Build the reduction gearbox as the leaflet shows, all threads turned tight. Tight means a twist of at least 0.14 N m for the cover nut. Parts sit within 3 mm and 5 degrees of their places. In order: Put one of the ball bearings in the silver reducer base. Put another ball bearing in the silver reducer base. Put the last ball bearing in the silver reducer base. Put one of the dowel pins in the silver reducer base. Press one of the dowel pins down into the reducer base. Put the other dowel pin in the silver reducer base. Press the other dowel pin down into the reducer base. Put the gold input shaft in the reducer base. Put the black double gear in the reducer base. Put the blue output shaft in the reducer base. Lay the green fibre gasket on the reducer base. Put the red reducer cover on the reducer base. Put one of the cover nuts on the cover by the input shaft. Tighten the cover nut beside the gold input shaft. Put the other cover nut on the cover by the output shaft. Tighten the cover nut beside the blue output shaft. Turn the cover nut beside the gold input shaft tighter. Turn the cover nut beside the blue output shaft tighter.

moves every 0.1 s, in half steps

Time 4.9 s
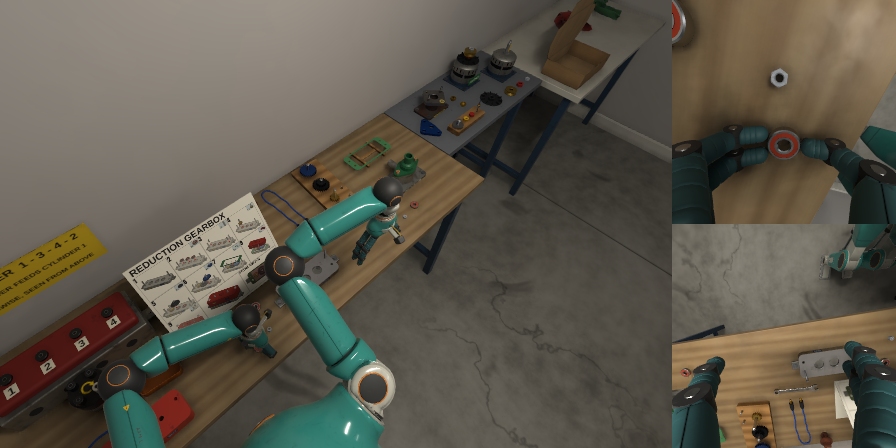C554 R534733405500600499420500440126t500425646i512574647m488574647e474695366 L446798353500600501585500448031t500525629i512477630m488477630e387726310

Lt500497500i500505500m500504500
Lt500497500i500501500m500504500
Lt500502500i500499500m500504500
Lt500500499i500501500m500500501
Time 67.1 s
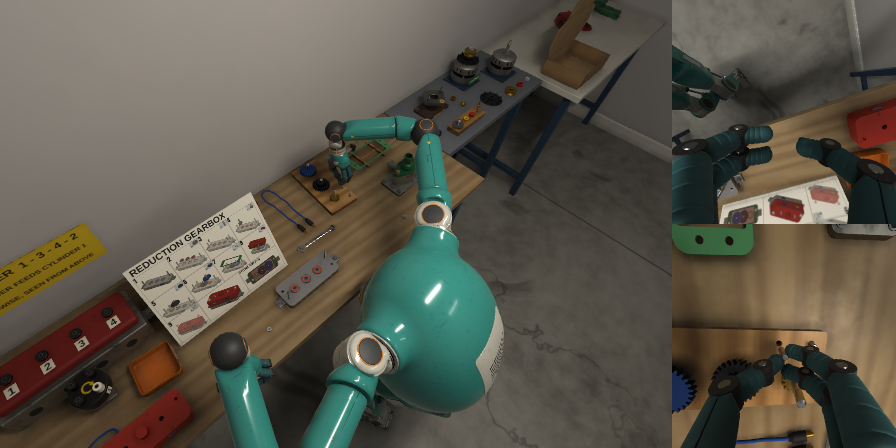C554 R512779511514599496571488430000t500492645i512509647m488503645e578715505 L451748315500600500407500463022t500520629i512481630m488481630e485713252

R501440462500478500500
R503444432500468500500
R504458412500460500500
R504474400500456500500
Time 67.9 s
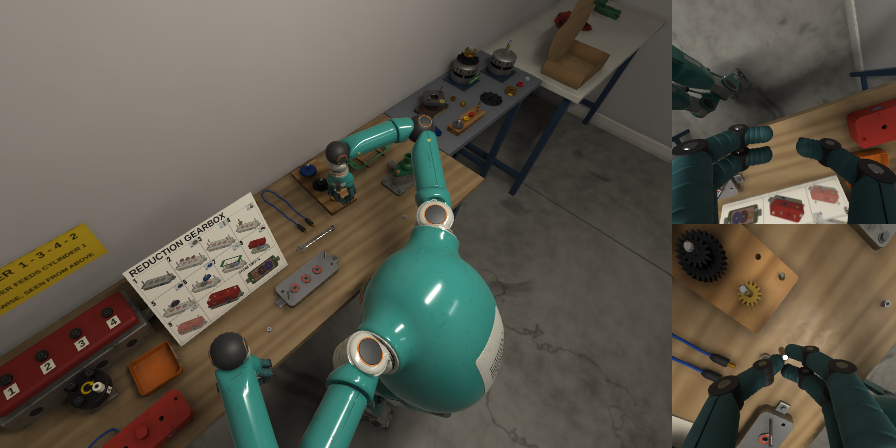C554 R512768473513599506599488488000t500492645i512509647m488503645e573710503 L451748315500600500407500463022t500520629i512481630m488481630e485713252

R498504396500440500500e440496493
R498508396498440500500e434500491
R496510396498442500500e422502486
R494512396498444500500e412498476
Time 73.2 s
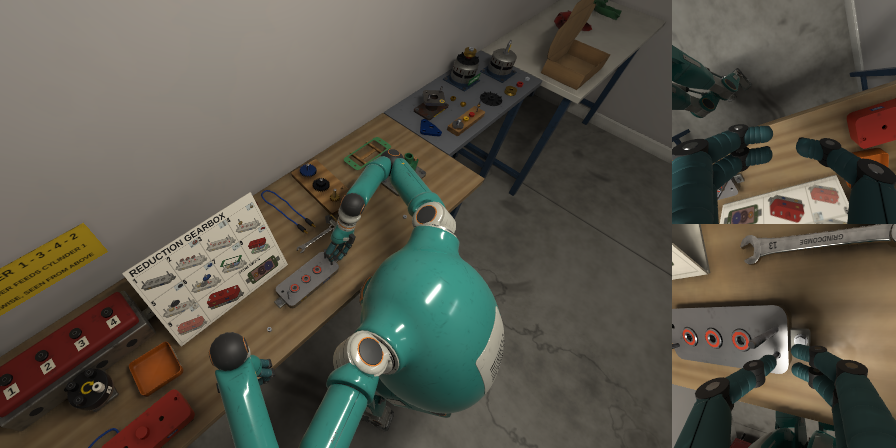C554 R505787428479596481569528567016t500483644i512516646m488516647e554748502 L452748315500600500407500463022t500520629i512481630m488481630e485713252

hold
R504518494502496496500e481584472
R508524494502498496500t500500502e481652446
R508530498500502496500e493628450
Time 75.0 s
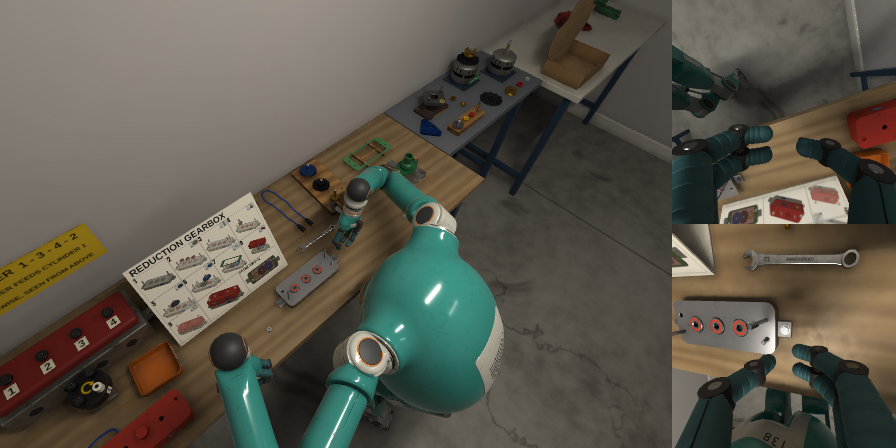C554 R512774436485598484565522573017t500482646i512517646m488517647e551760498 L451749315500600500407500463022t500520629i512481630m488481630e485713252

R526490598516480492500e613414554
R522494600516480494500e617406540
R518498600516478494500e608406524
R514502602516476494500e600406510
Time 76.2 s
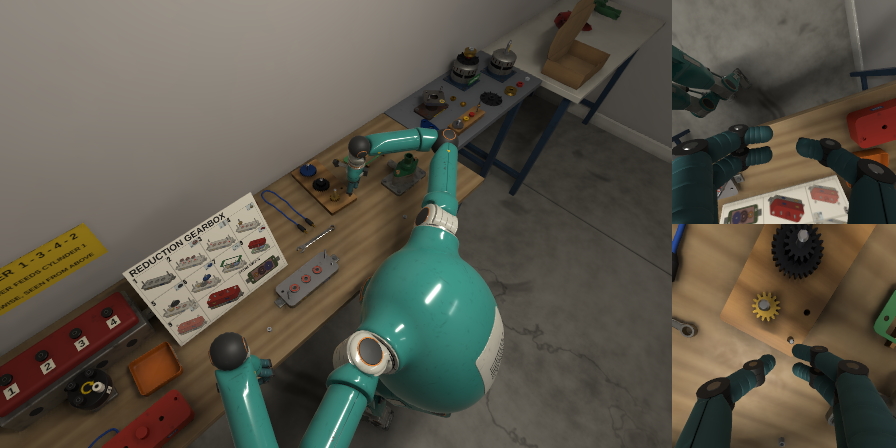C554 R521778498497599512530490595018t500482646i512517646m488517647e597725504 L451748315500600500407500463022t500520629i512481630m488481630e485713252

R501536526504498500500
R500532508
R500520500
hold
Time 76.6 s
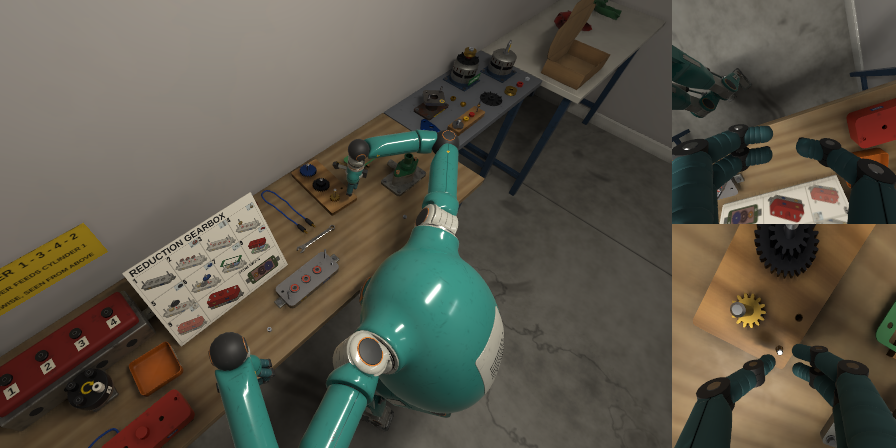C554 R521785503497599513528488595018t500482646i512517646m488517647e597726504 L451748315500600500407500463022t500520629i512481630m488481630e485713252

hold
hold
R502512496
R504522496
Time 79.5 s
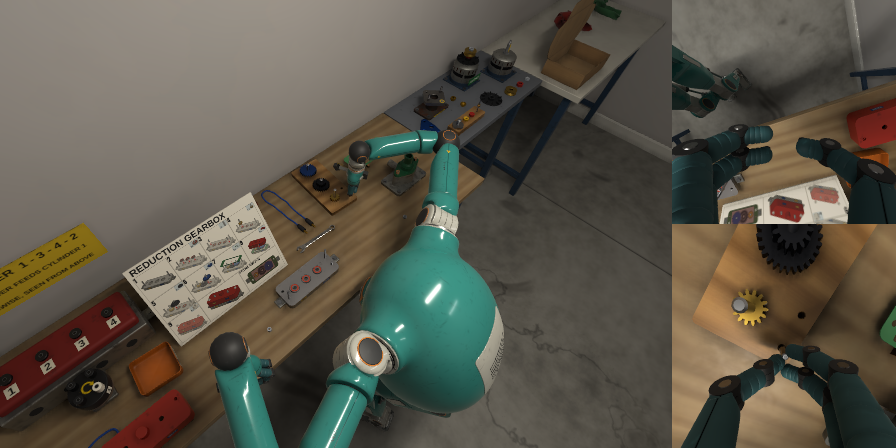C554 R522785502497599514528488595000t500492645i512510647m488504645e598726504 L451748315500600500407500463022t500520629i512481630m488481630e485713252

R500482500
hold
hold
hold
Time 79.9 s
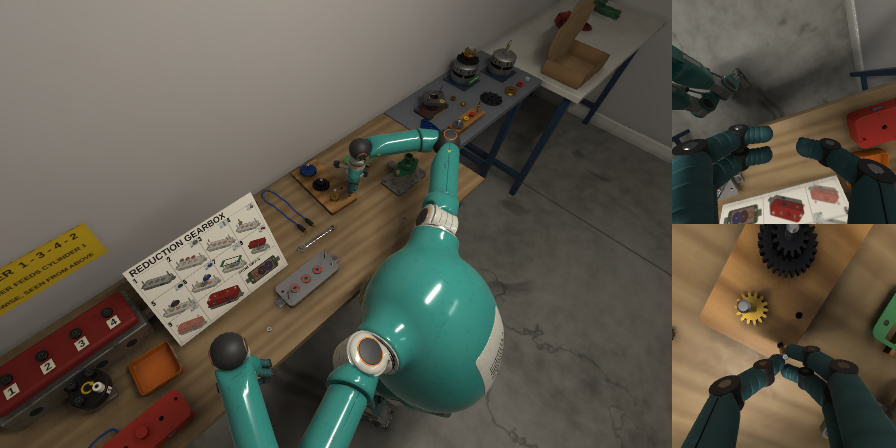C554 R522783502497599514528488595000t500492645i512510647m488504645e598725503 L451748315500600500407500463022t500520629i512481630m488481630e485713252

R496478492500492500500
R488456478500484500500
R473454453500474500500
R461466429500464500500
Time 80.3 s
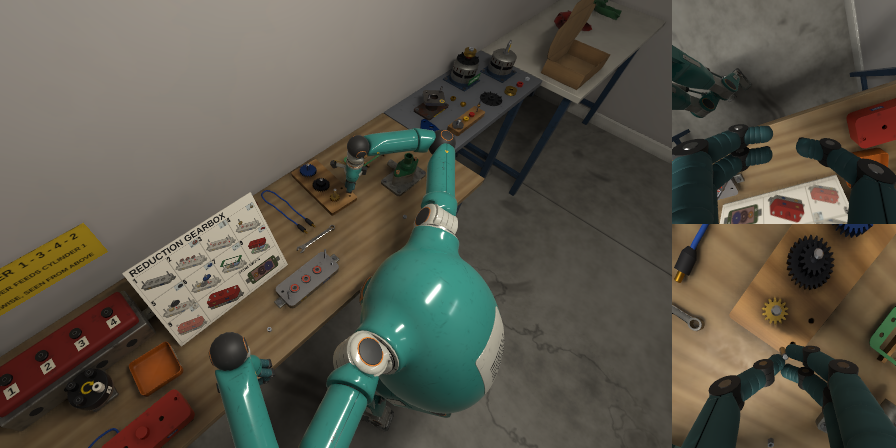C554 R518775495495599513514488598000t500492645i512510647m488504645e594727505 L452748315500600500407500463022t500520629i512481630m488481630e485713252

R452476415500454500500i500492497e418544514
R448484411500448500500e416526510
R448490409500442500500e414510504
R448494407500436500500e416500500
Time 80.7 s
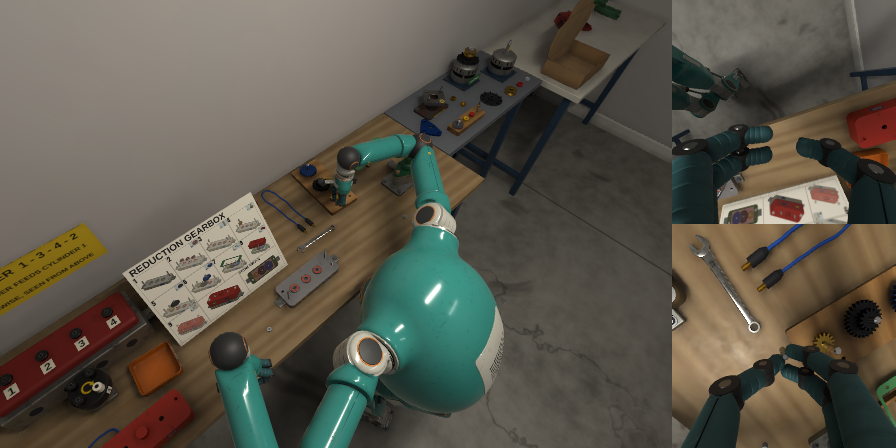C554 R506772475490599510474488596000t500492645i512510647m488503645e577733507 L451748315500600500407500463022t500520629i512481630m488481630e484713253

R448498409500432500500e418496496
R448498411500428500500e410506488
R448498411500428500500e410512484
R448500411498426502500e416502478
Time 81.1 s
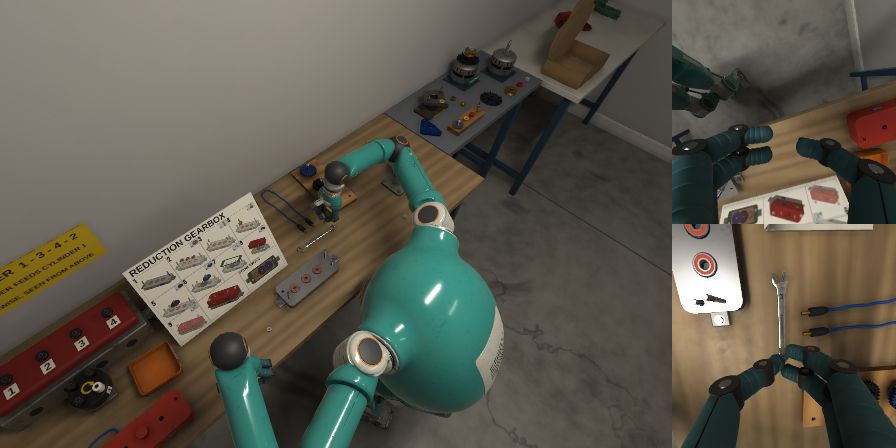C554 R495771456487599504429488569000t500492645i512510647m488503645e557734504 L451748315500600500407500463022t500520629i512481630m488481630e485713253

R448502413498426502500e419500474
R450502415500426502500
R448504411500426502500
R446504411500428500500
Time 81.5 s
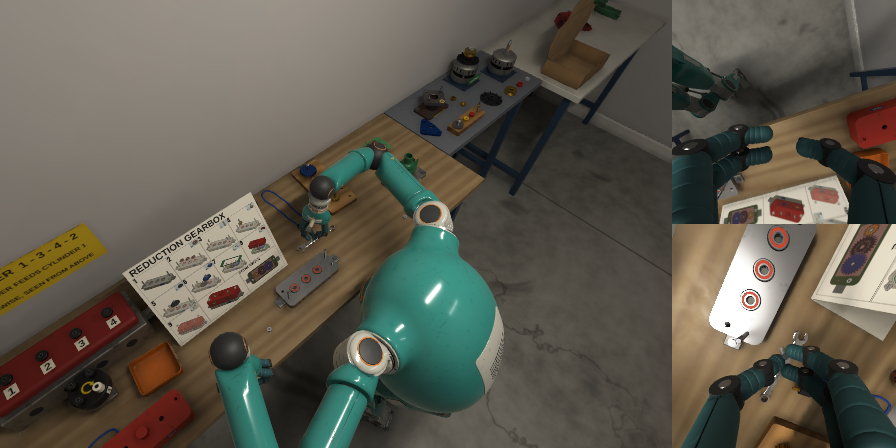C554 R485772439486599497405488528000t500492645i512510647m488503645e539735497 L451748315500600500407500463022t500520629i512481630m488481630e485713252

R446506411500430500500
R446506409500432502500
R446508409498438502500
R446510411498444502500
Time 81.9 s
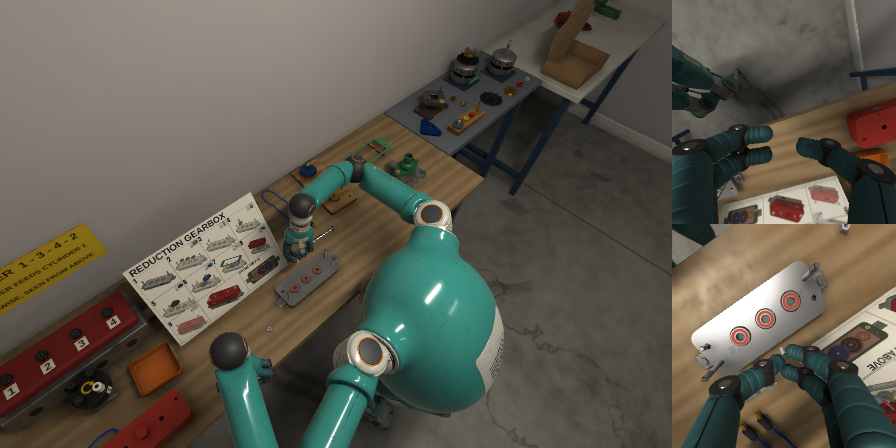C554 R472774417491599490404488474000t500492645i512510647m488503645e521737484 L451748315500600500407500463022t500520629i512481630m488481630e485713252

R448514413500452502500
R450518415500458502500
R461526433500470502500
R473532455498480502500
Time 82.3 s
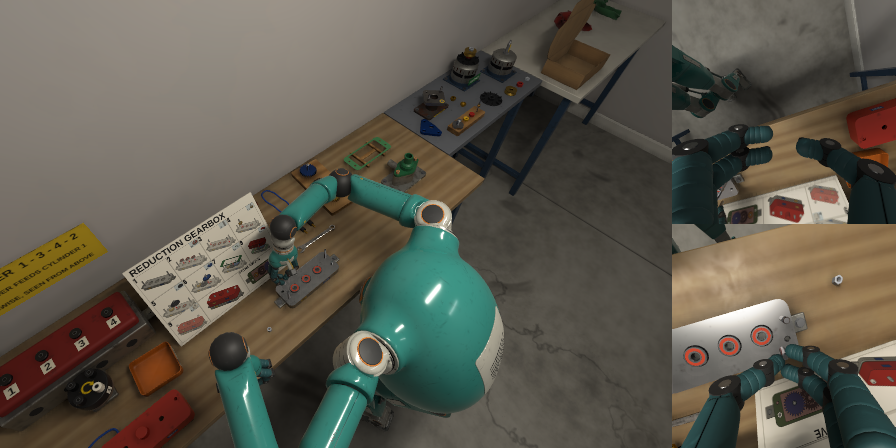C554 R463779401493599488415488449000t500492645i512510647m488503645e509739469 L451748315500600500407500463022t500520629i512481630m488481630e485713252

R488532478
R496530494
R500518500500500500500
hold
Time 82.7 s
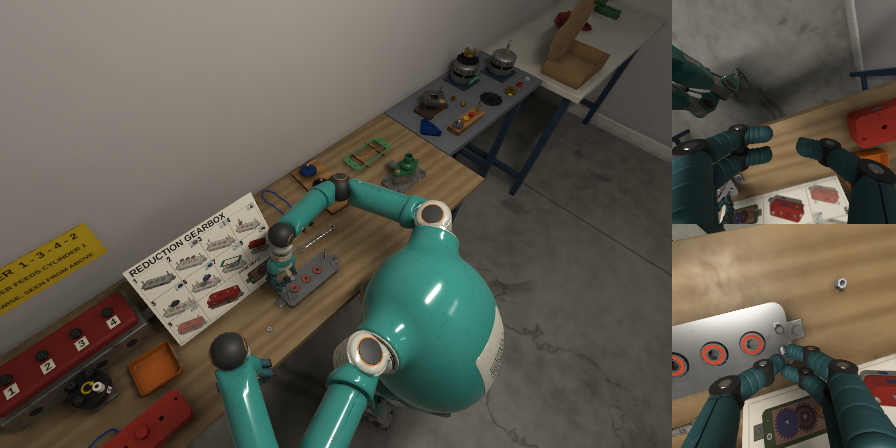C554 R462784399494599487416488447000t500492645i512510647m488503645e508742467 L451748315500600500407500463022t500520629i512481630m488481630e485713252

R500500500
hold
R500502502
R498506502t500504499i500491496
R496512504
R498512502
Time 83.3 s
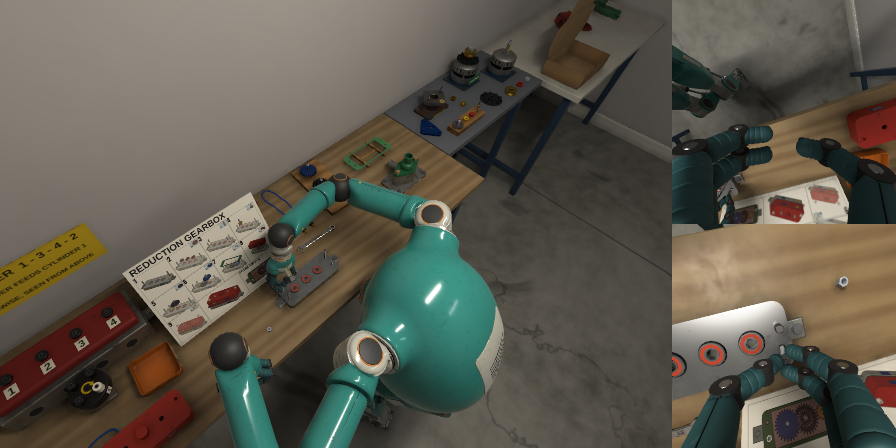C554 R462784400494599487416488447000t500492646i512509647m488503645e508742467 L451748315500600500407500463022t500520629i512481630m488481630e485713252

R500508502
R500506500
R500506500
hold
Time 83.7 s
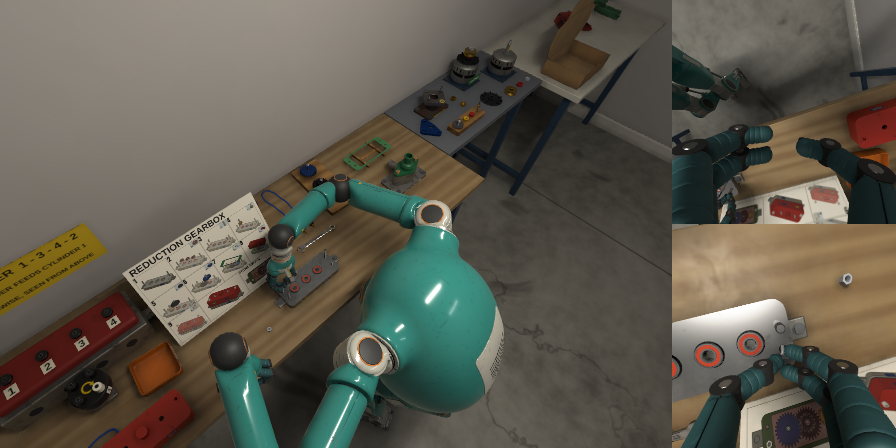C554 R462786400494599487416488447000t500492646i512509646m488503645e508743467 L451748315500600500407500463022t500520629i512481630m488481630e485713252

R500502500t500504498i500495498
Rt500501499i500498499
Rt500499500i500501500m500501500
Rt500498500i500502500m500503500
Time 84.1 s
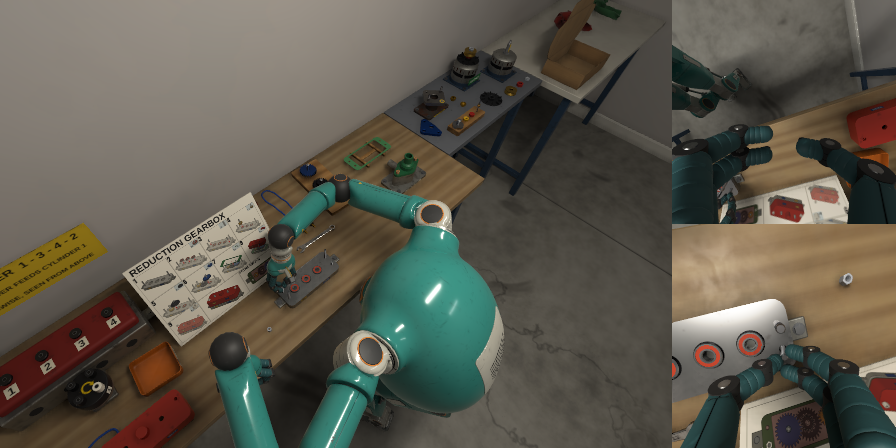C554 R462786400494599487416488447000t500491646i512510646m488503645e508743467 L451748315500600500407500463022t500520629i512481630m488481630e485713252

Rt500496500i500503500m500504500
Rt500495500i500504500m500505500
Rt500493500i500507500m500508501
Ri500504500m500508502
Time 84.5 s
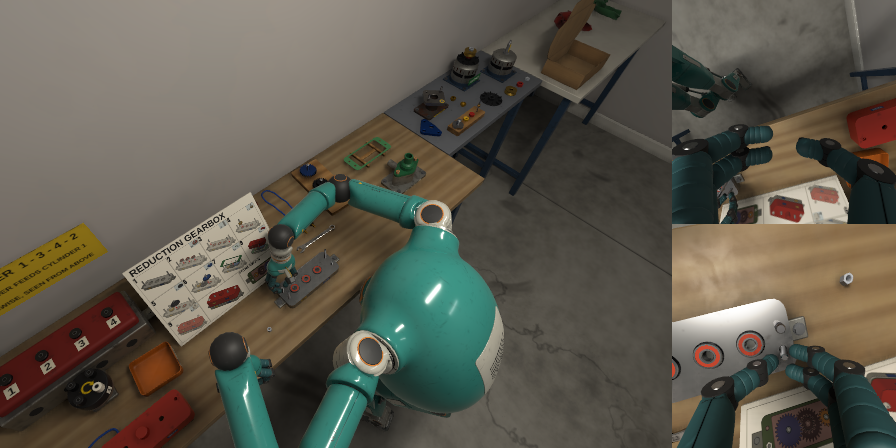C554 R462787400494599487416488447011t500484646i512515646m488510645e508743467 L451748315500600500407500463022t500520629i512481630m488481630e485713252

Rt500497500m500507502
hold
hold
hold
R498486498512500488500m500501500
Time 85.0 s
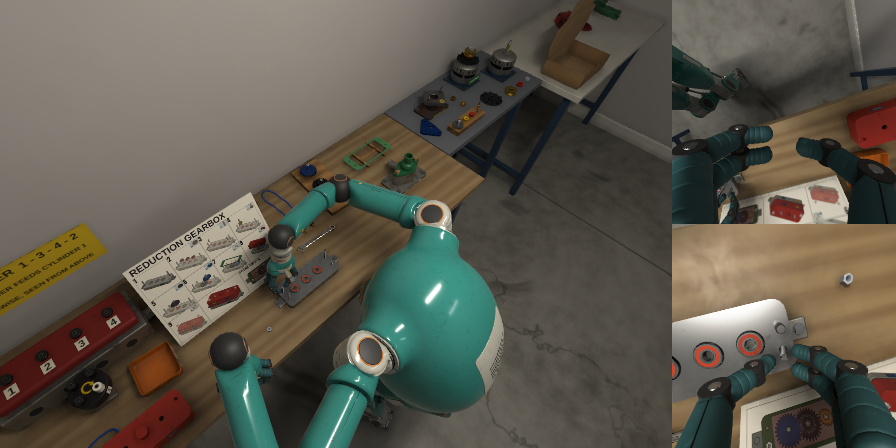C554 R462787400494599487416488447016t500483646i512516646m488515647e508743467 L451748315500600500407500463022t500520629i512481630m488481630e485713252

R496476494522498476500e465446449
R492478486525498471500e459426429
R488490482527500471500e462430417
R484498478526500475500e468452409
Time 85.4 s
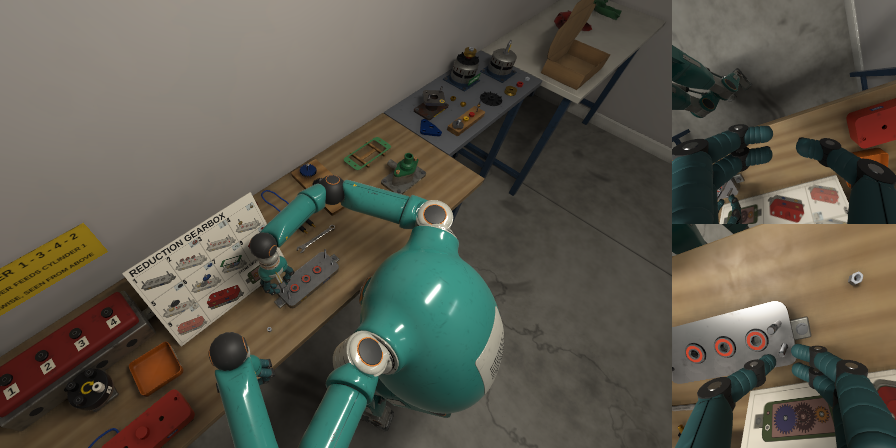C554 R460783398513599505417513446016t500483646i512516646m488516647e500730453 L451748315500600500407500463022t500520629i512481630m488481630e485713252

R484508480520500480500e476474416
R490512488512500488500e487484446
R496514496e496494480
R500516500e500502500
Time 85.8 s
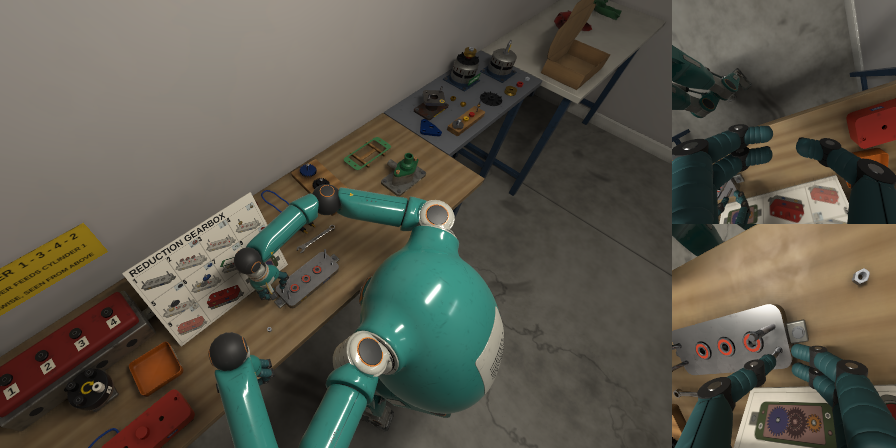C554 R458784396523596515419527449016t500483646i512516646m488516647e497727441 L451748315500600500407500463022t500520629i512481630m488481630e485713252

R500518500
R498522500
R498524500t500501500
hold
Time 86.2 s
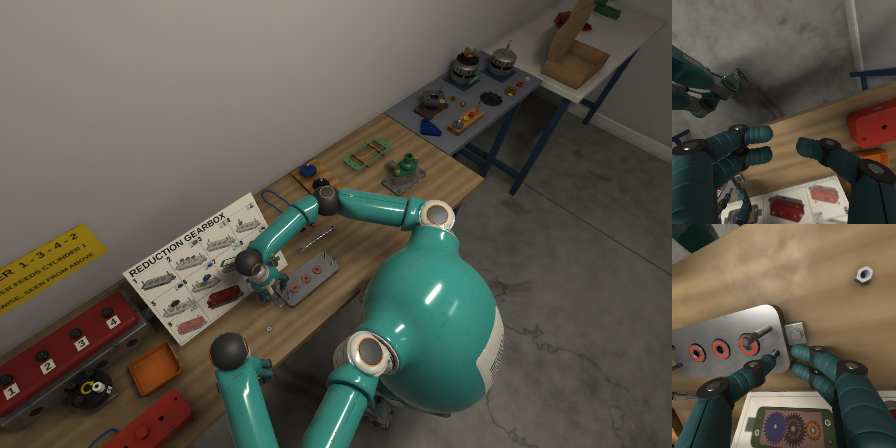C554 R458787396523596515419527449016t500483645i512516646m488516647e497728441 L452748315500600500407500463022t500520629i512481630m488481630e485713252

R500518502
hold
hold
hold
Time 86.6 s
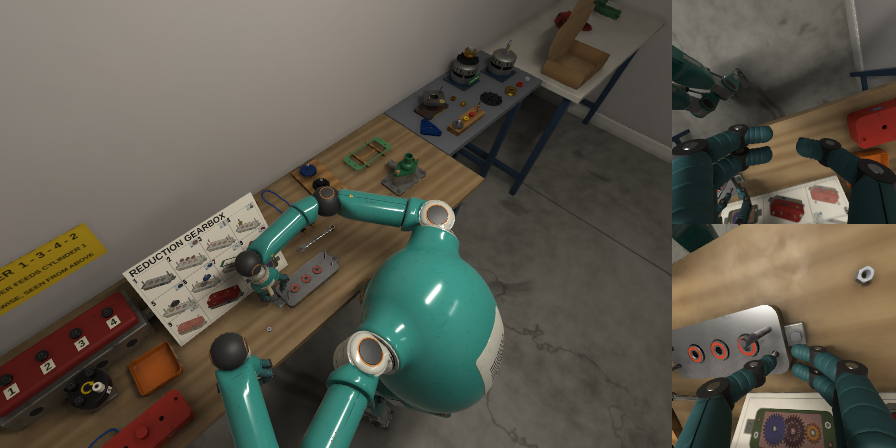C554 R458787396523596515419527449016t500483645i512516646m488516647e497728441 L452748315500600500407500463022t500520629i512481630m488481630e485713252

R498518506
R496522508t500499501
R496528506
R498532504t500499502
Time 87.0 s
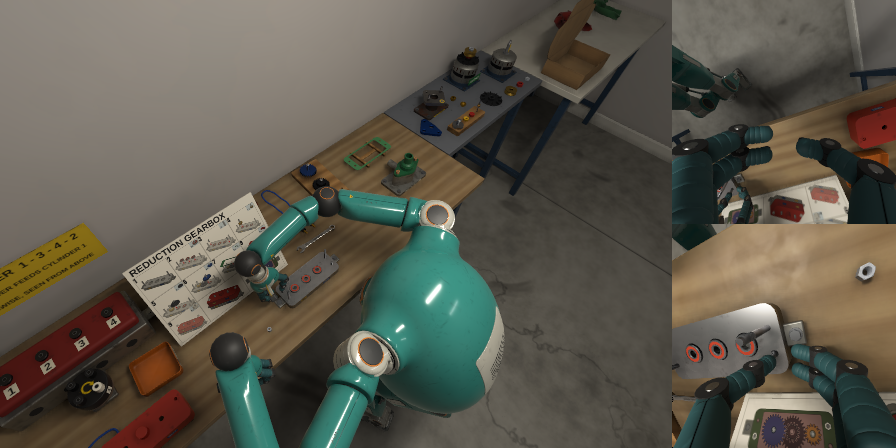C554 R458788396523596515419527449016t500483644i512516646m488516647e497728441 L452748315500600500407500463022t500520629i512481630m488481630e485713252

hold
hold
R500510504
R502486502t500494503i500506500m500506500
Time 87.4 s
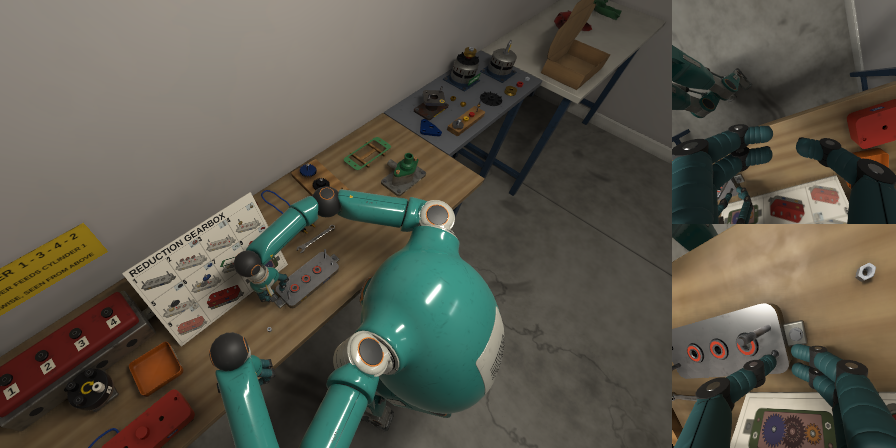C554 R458788396523596515419528449016t500483645i512516646m488516647e497728440 L452749315500600500407500463022t500520629i512481630m488481630e485713252

R504462504498504502500t500483502i500514500m500514500
R510442512498512502500t500479500i500516500m500516500
R527438539498524504500t500488499e519454560
R543446569498538504500t500496499e536446595
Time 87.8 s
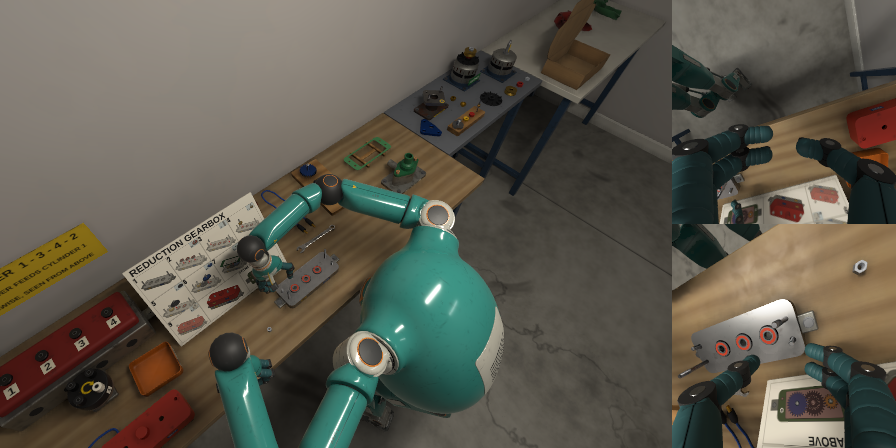C554 R462776402523597511412525459050t500465646i512532646m488531647e499722447 L451748315500600500407500463022t500520629i512481630m488481630e485713252

R554458589498550504500t500501499e552460617
R558470595498560506500e566474623
R558478597498568506500
R558482597498574506500
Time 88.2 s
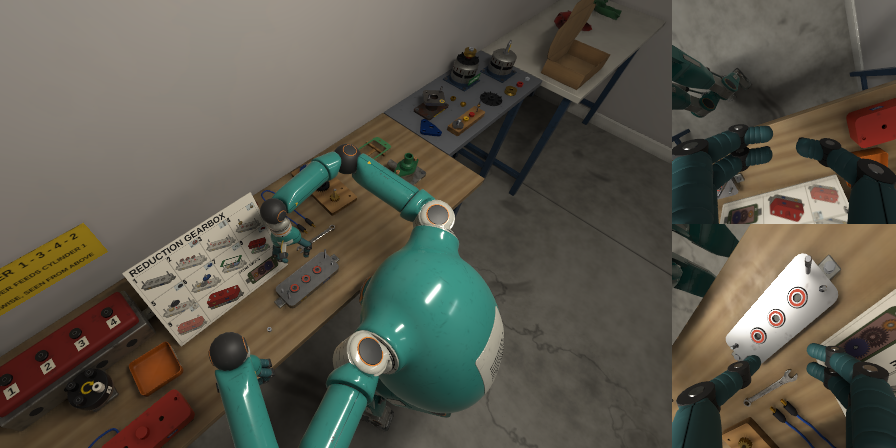C554 R472770419520598502402520496050t500466646i512533646m488533647e512715472 L451748315500600500407500463022t500520629i512481630m488481630e485713252

R558488599500578506500
R554490597502578506500
R552490595504580506500e607484576
R550492595504580506500e609490564
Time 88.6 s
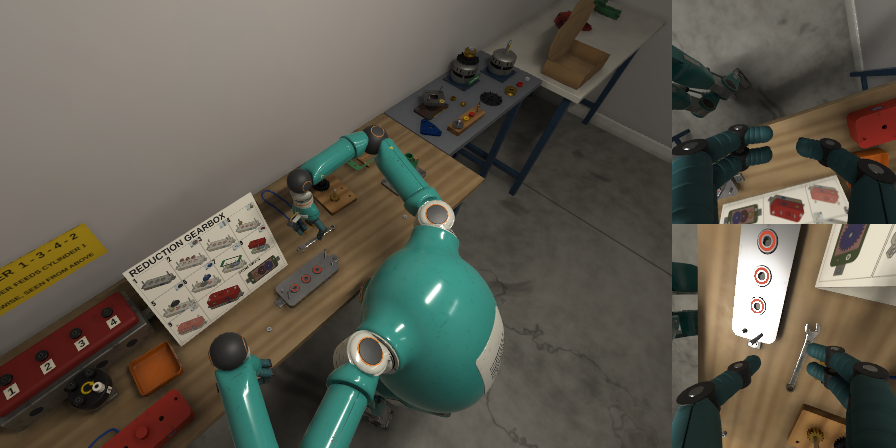C554 R486767442511599493419513557050t500466646i512533646m488533647e534713492 L451748315500600500407500463022t500520629i512481630m488481630e485713252

R548494595504580506500
R548498597506580504500
R546492599508580504500
R546498601508578502500
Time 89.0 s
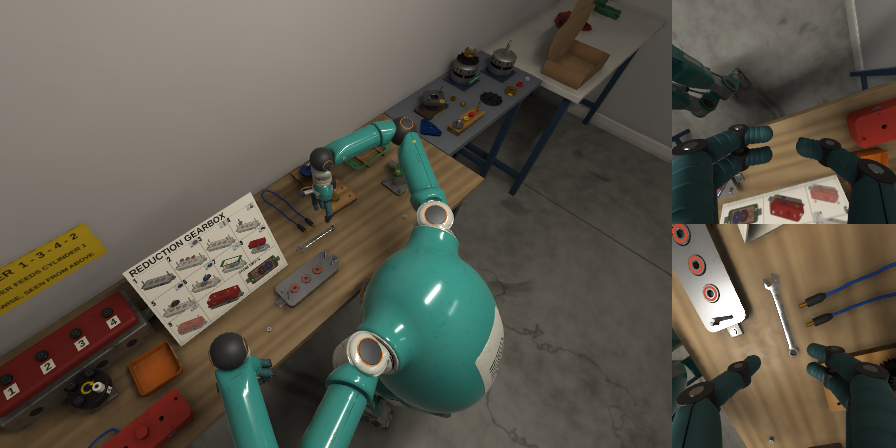C554 R496767463502600493464507593050t500466646i512533646m488533647e558711501 L451748315500600500407500463022t500520629i512481630m488481630e484714253

R544500603508574500500
R540502605506568500500e582492506
R534506609506560500500
R526510606506550500500
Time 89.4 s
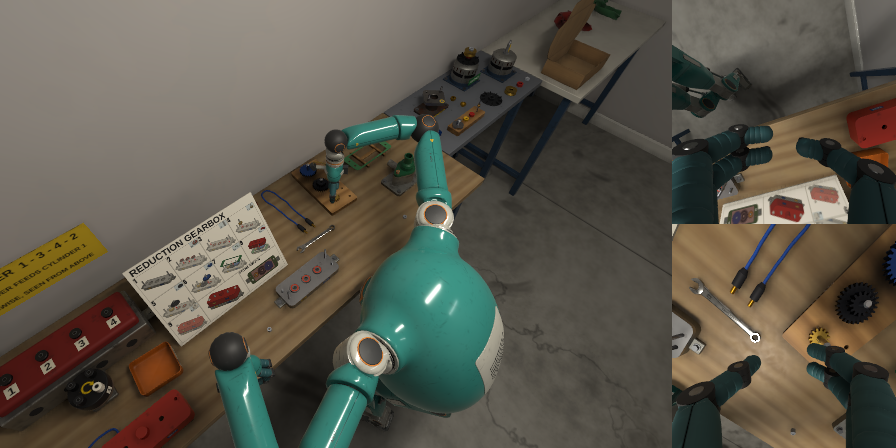C554 R504767486499600498512502599050t500466646i512533646m488533647e576710503 L452748315500600500407500463022t500520629i512481630m488481630e485713252

R514520590506538498500
R501526568504524498500
R497532538502512500500
R498530512502504500500
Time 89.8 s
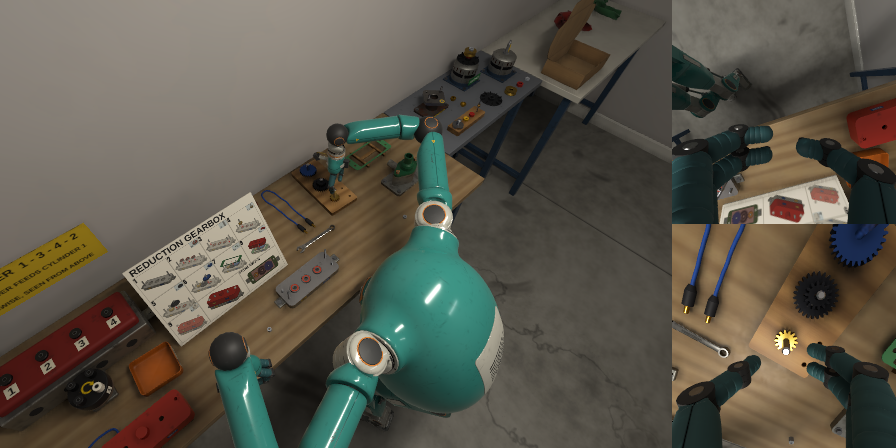C554 R505773498500600500528500596050t500466646i512533646m488533647e580712504 L451748315500600500407500463022t500520629i512481630m488481630e485713252

R498518500
hold
R500502500
hold
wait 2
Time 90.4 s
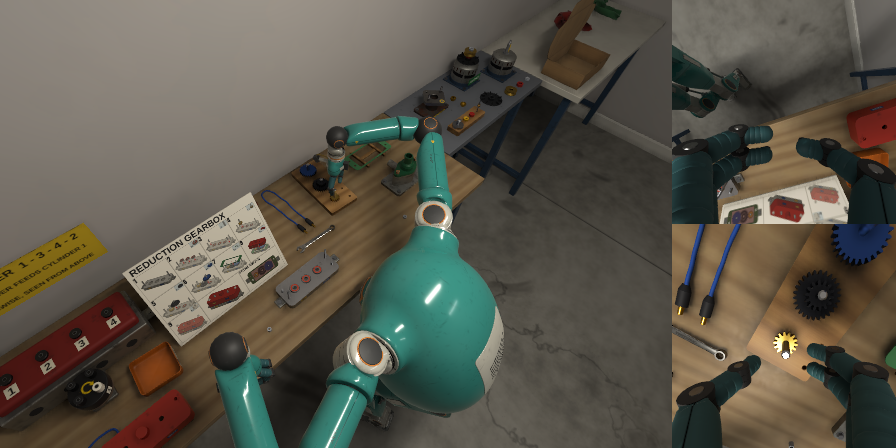C554 R505775498500600500527500596050t500466646i512533646m488533647e579713504 L451748315500600500407500463022t500520629i512481630m488481630e485713252

R502522500500496500500
R504544502500492500500
R502550502500492500500
R500542500500494500500
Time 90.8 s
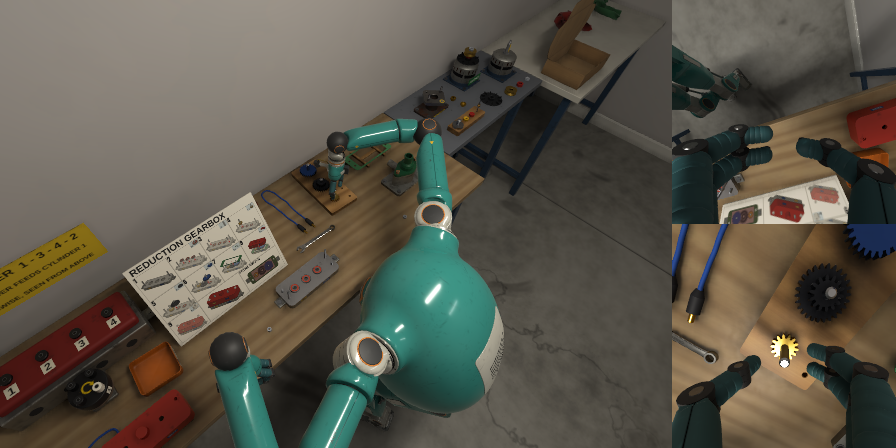C554 R505782498500600500523500597050t500466646i512533646m488533647e579715505 L451748315500600500407500463022t500520629i512481630m488481630e485713252

R500534500
R500530500
R500530500
R500528500
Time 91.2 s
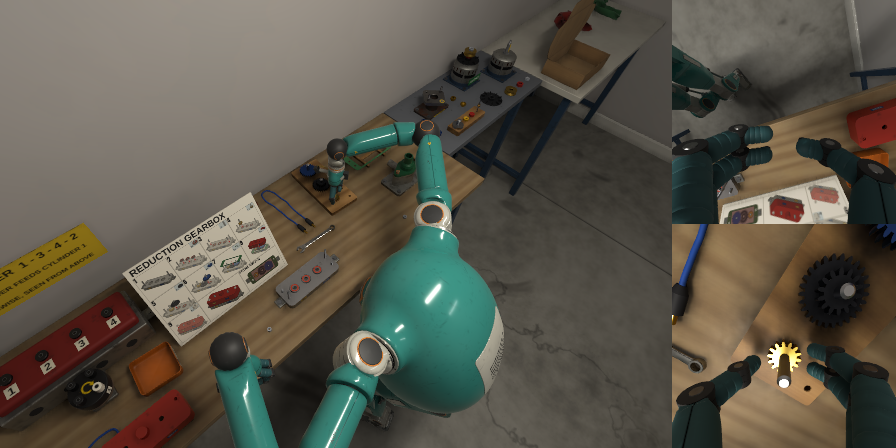C554 R506788498500600500522500598050t500466646i512533646m488533647e579717505 L451748315500600500407500463022t500520629i512481630m488481630e485713252

R500516500
hold
Rt500504500i500496500m500496500
Rt500505500i500495500
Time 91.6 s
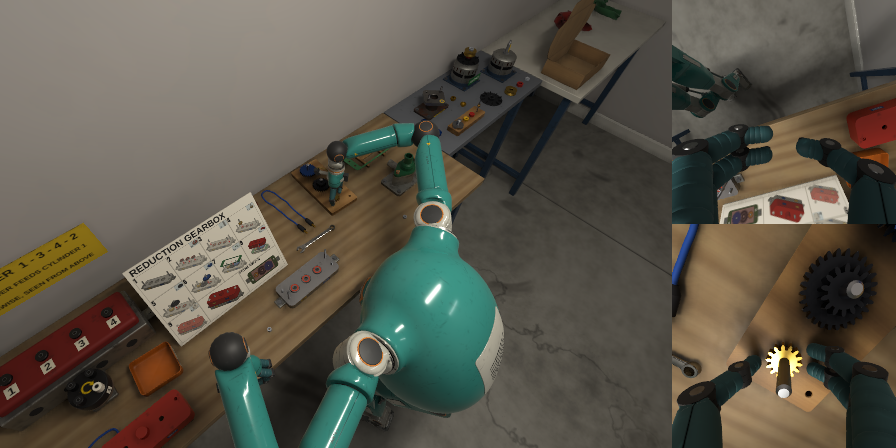C554 R506791498500600501522499598047t500467646i512531646m488532646e578718505 L451748315500600500407500463022t500520629i512481630m488481630e485713252

Rt500505500m500495500
Rt500505500i500495500
Rt500505500i500495500m500495500
Rt500505500i500495500
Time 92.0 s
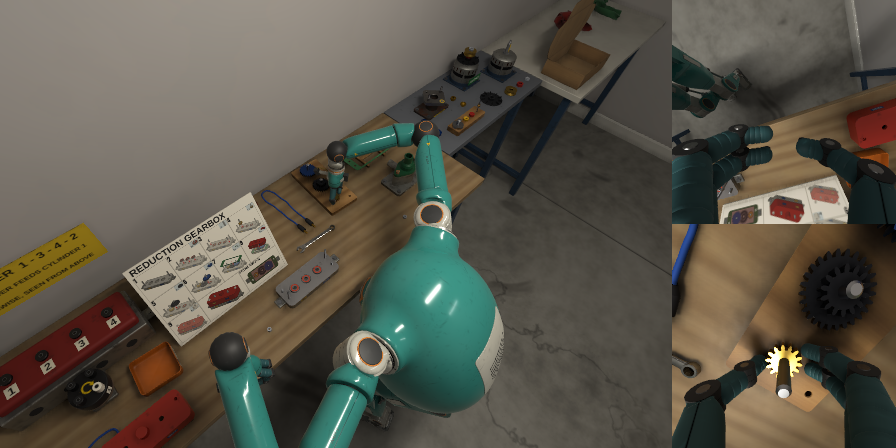C554 R506791498500600501522499598039t500473646i512526646m488530646e578718505 L451748315500600500407500463022t500520629i512481630m488481630e485713252

Rt500505500i500495500m500495500
Rt500500499i500495500
Rt500499500i500501500m500496500
Rm500496500
Ri500501500m500496500
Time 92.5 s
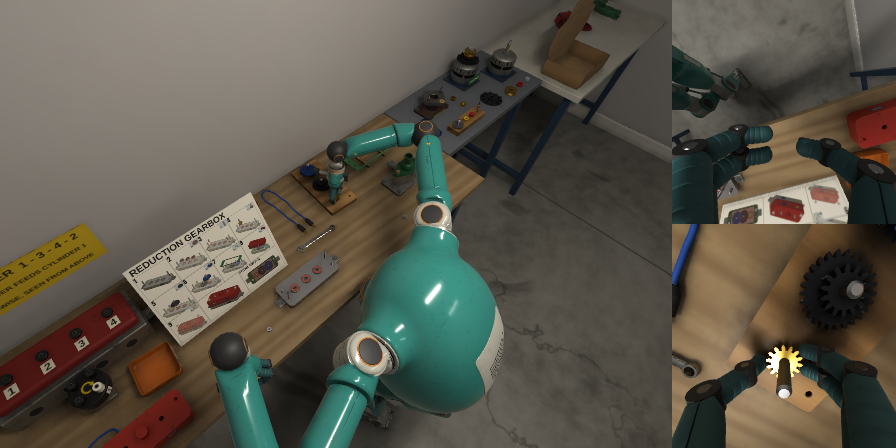C554 R505791498500600500522499598035t500473646i512524646m488525646e578718505 L451748315500600500407500463022t500520629i512481630m488481630e485713252

Rm500496500
Rm500496500
Rt500505499i500497500m500498500
Rt500516495i500489497m500490497
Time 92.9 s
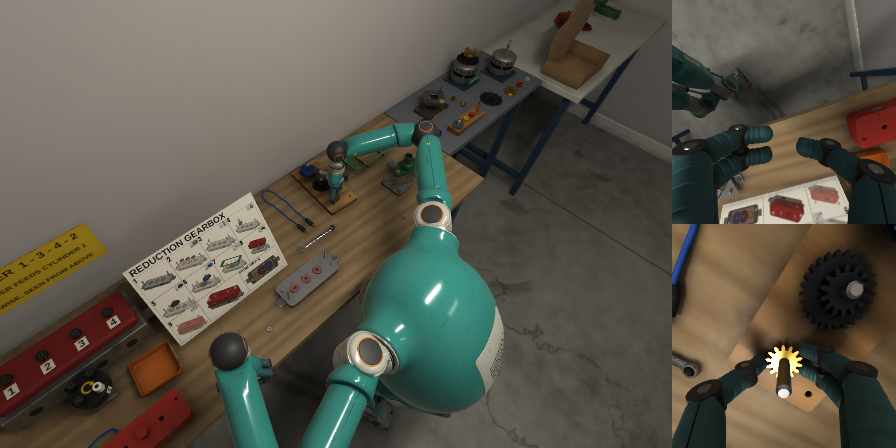C554 R505791498500600500522499598032t500474646i512524647m488523646e578718505 L451748315500600500407500463022t500520629i512481630m488481630e485713252

Rt500525490i500482494m500483494
Rt500526489i500480493m500480493
Ri500479493m500479493
hold
hold
